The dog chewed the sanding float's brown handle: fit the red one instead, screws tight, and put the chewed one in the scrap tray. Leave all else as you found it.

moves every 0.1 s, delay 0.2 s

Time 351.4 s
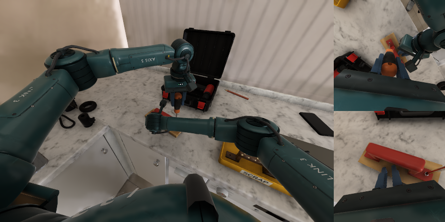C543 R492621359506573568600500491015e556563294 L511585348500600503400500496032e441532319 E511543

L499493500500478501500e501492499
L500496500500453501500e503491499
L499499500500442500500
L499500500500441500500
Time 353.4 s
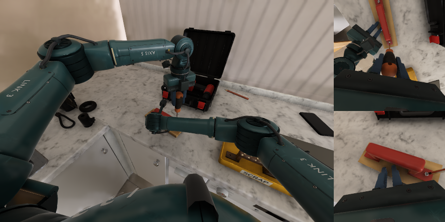C543 R492621358506573568600500491015e557563293 L511582347502600498587500549032e442526318 E511543

L500500503499440500500
L500501503500443500500
L500506501500465500500
L499511501499487500500
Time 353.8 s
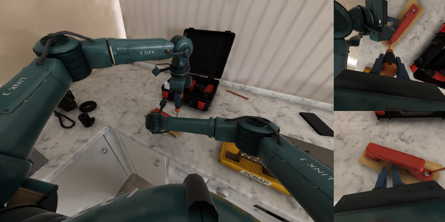C543 R492621358506573568600500491015e557563293 L512582348503600500517500599032e441524318 E511543

L499509501
L500504501500500500500
hold
hold
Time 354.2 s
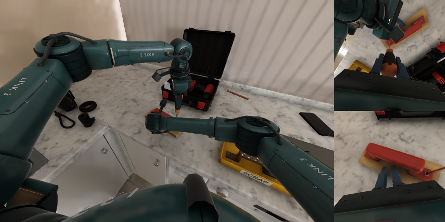C543 R492621359506573568600500491015e557563294 L512584348503600500496500600032e441525318 E511543

L500504500500525500500
L500504499500550500500
L500503499500561500500
L500503499499561500500
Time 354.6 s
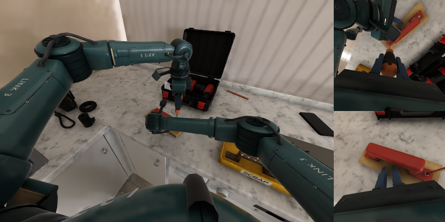C543 R492621359506573568600500491015e557563294 L512585348503600500520500598032e441525318 E511543

L499503499499561500500e501502500
L499503499499562499500
L499503500499562500500
L499503500499561500500
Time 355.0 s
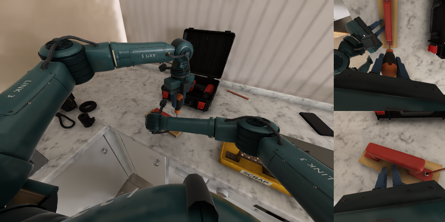C543 R492621358506573568600500491015e557563293 L511585347501600498589500546032e442527319 E511543

L499503500499562500500
L499503500500562500500
L499503500500562500500
L499503500499561500500
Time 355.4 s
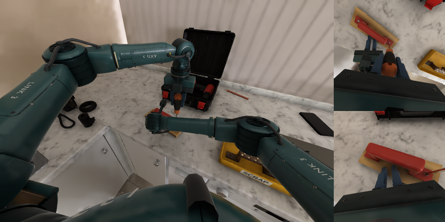C543 R492621358506573568600500491015e557563293 L511585347498600498591500460032e443528319 E511543

L499503501499562500500
L499503501499562500500
L499503501499562500500
L500503500499562500500
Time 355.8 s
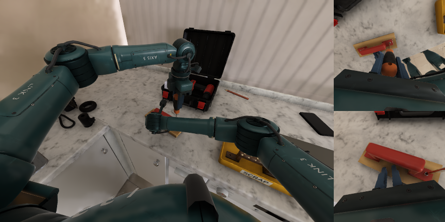C543 R492621358506573568600500491015e557563293 L510585347497600500526501403032e443529319 E511543

L500503500499561501500e499501500
L500503501499562501500
L499503501499562500500
L499503501499562500500
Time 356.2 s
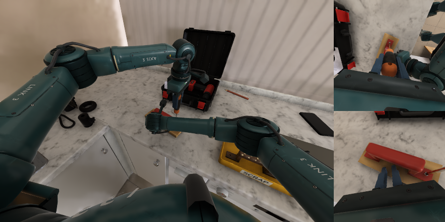C543 R492621358506573568600500491015e556563293 L511585348498600503432501427032e442530319 E511543

L500503502499561501500
L501503502499557501500
L500498501499536501500
L499493501500510501500
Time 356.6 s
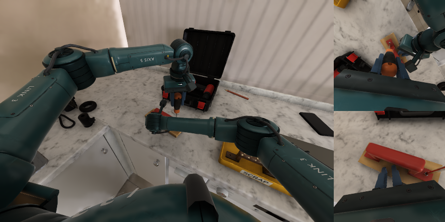C543 R492621358506573568600500491015e557563294 L511585348501600503400501496032e440531319 E511543

L499493500500479501500
L499496500500453500500
L499499500499442500500e501495499
L499500500499439500500
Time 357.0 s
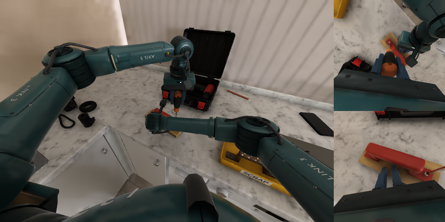C543 R492621358506573568600500491015e557563293 L511583348500600503400500494032e441531319 E511543

L500500499500440500500
L499500499500439500500
L499500499500440500500
L500501499500440500500
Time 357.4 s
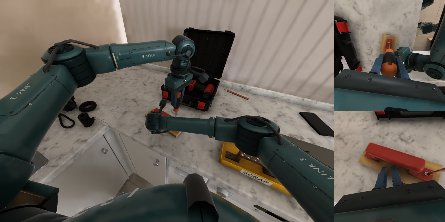C543 R492621358506573568600500491015e556563293 L510582348497600502443500418032e442529319 E511543

L501501499500439500500
L501500500500439500500
L501500500500439500500e500494499
L502500500500440500500
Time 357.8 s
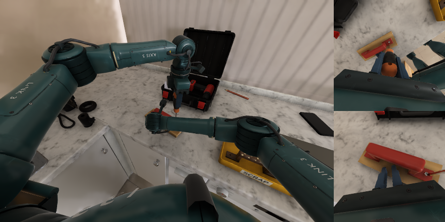C543 R492621358506573568600500491015e557563293 L510582347497600499528500404032e442528319 E511543

L502500500500440500500
L502500501500440500500
L501501501500440500500
L501501501499439500500
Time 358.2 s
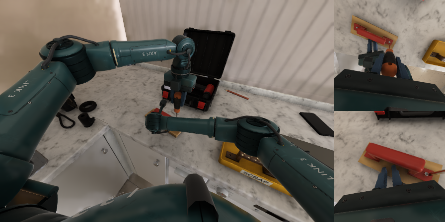C543 R492621358506573568600500491015e557563293 L511582347499600497596500472032e442526318 E511543

L501500501499439500500
L501500502500439500500
L501500502500440500500
L500500503500441500500
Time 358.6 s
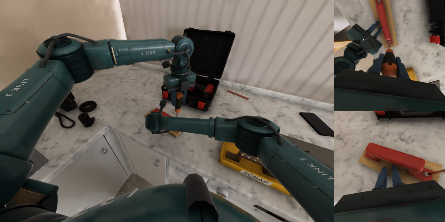C543 R492621358506573568600500491015e557563293 L511582347502600497587500549032e442525318 E511543

L500500503499439500500
L500501502499443500500
L499506502500464500500e499496499
L500510501500488500500e501499500
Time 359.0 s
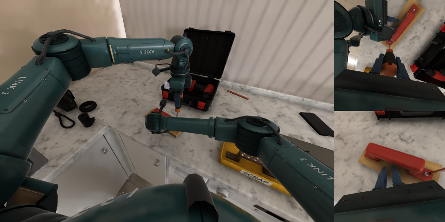C543 R492621358506573568600500491015e557563293 L512582348503600499517500599032e441524318 E511543

L500508501
L500504501500500500500
hold
hold
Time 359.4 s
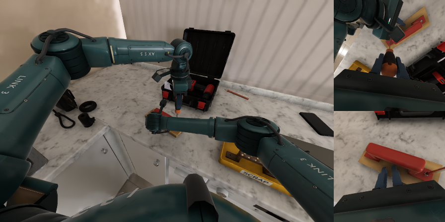C543 R492621359506573568600500491015e557563294 L512585348503600500496500600032e441523318 E511543

L500503500500525500500
L500504499500550500500
L500504499500561500500
L499504499499561500500
L499504499499561500500
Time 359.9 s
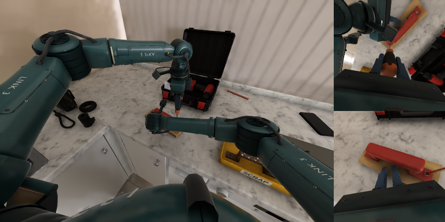C543 R492621358506573568600500491015e557563294 L512585348503600500531500595032e441524318 E511543

L499504499499562500500
L499504500499562500500
L499504500499562500500
L499504500499561500500
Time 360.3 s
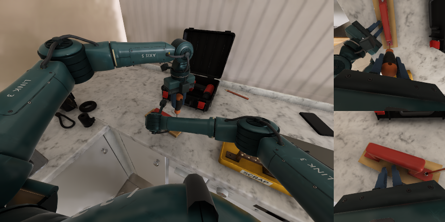C543 R492621358506573568600500491015e557563294 L511585347500600498597500525032e442527319 E511543

L499504500499561500500
L499504500499561500500
L499504500499562500500
L499504501499562500500e499502500
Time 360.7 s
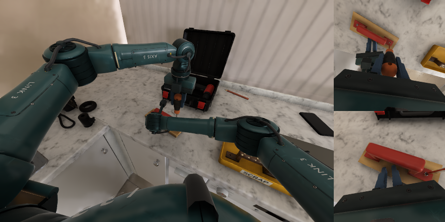C543 R492621358506573568600500491015e557563294 L511585347498600498587501450032e443528319 E511543

L499504501499562500500e499500500
L499504501499562500500
L499504501499562500500
L499504501499562500500
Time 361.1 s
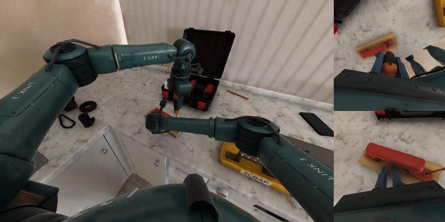C543 R492621359506573568600500491015e557563294 L510585348497600501504501400032e442528319 E511543

L500504501499562500500
L500504501499561501500
L500504501499561501500
L500504501499562501500
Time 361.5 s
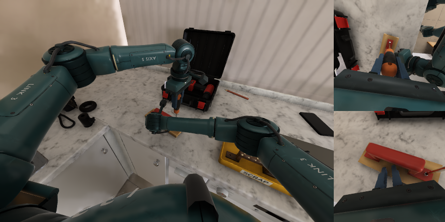C543 R492621358506573568600500491015e557563294 L510585348498600503432501427032e441530319 E511543

L500503502499558501500
L500499501499537501500
L499494501499510500500
L498493500500478500500
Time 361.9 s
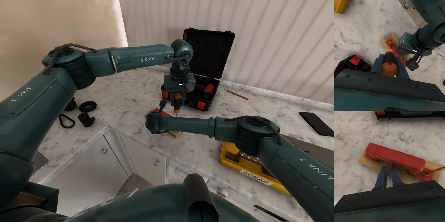C543 R492621358506573568600500491015e557563294 L511585348501600504400500505032e441531319 E511543

L498496500500453501500e502492499
L499499500500442501500
L500500500500440500500
L499500499500441499500
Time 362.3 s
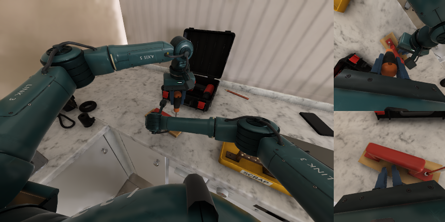C543 R492621358507573568600499491015e557563293 L510583348499600503402500482032e441529319 E511543

L499500499500440499500
L499500499500440500500
L500501499499440500500
L501501500500440500500
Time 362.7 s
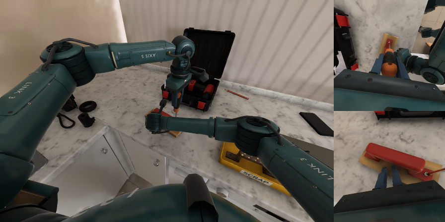C543 R492621358506573568600500491015e557563293 L510583347497600502453501412032e442528319 E511543

L501501500500439500500
L501500499500439500500
L501500500500440500500e500494499
L501500501500440500500
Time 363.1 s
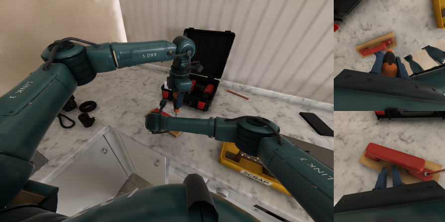C543 R492621358506573568600500491015e557563293 L510583347497600499539500408032e442528319 E511543

L502500501500440500500
L502500500499440500500
L502500501500439500500
L501500502500439500500
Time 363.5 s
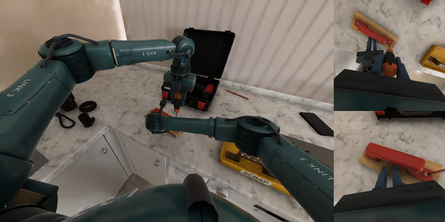C543 R492621358506573568600500491015e557563293 L511583347499600497596500472032e442526318 E511543

L501500502500439500500
L501500502499440500500
L501501502500440500500
L500501503500439500500
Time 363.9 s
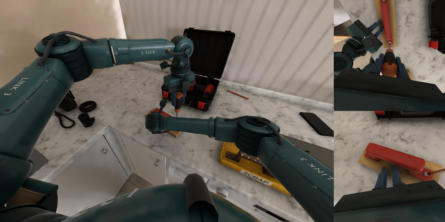C543 R492621358506573568600500491015e557563293 L511583347502600498581500558032e442524318 E511543

L499501503500444500500e499491498
L499505502499464500500
L500510500
L500509501500498500500
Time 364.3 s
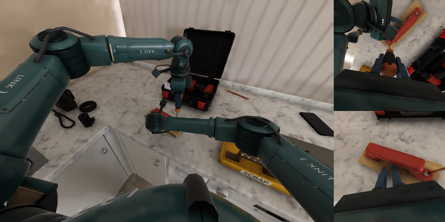C543 R492621358506573568600500491015e557563293 L511583348503600500508500600032e441521318 E511543

hold
hold
L500505500500523500500
L500504499500546500500
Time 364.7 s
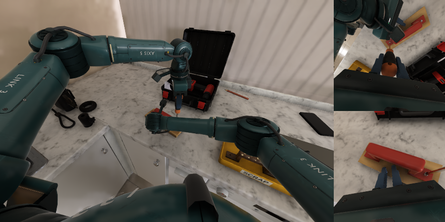C543 R492621359506573568600500491015e557563294 L512585348503600500496500600032e441522318 E511543

L500503499500555500500
L500504499499556500500
L499504499499556500500
L499504499499556500500
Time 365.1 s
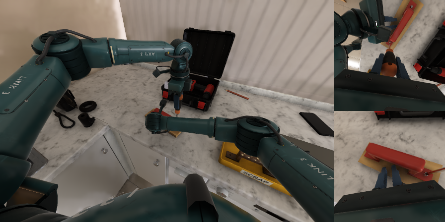C543 R492621358506573568600500491015e557563294 L512585347503600499547500588032e441524318 E511543

L499504499499556500500
L499504499499556500500
L498504499499557500500
L498504500499556500500
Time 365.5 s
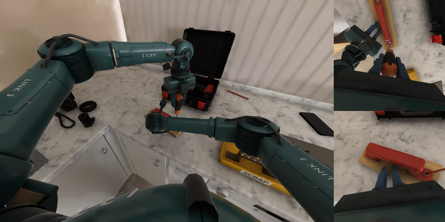C543 R492621358506573568600500491015e557563294 L511585347500600497596500527032e442526318 E511543

L498504500499557500500
L498504500499557500500e500500500
L499504501499556500500e500501500
L499504501499556501500
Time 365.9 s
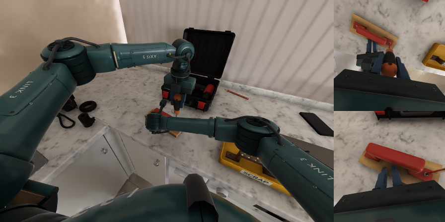C543 R492621359506573568600500491015e557563294 L511585347498600498585501447032e442528319 E511543

L499503501499556501500
L499504501499556501500
L498504502499556500500
L499504502499557501500
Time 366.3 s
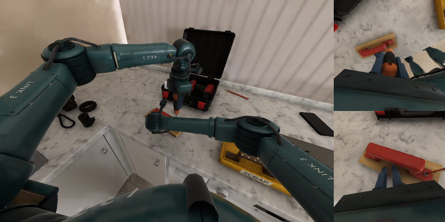C543 R492621358506573568600500491015e556563294 L510585347497600501519502402032e442528319 E511543

L499504502499556501500
L500504501499552501500
L499504501499534501500
L499504501499514501500
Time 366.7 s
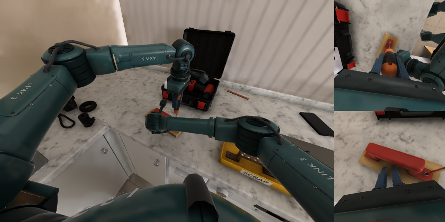C543 R492621358506573568600500491015e557563294 L510585348498600503442501419032e441529319 E511543

hold
L499504500
L499503500499501501500
L499503500499497501500
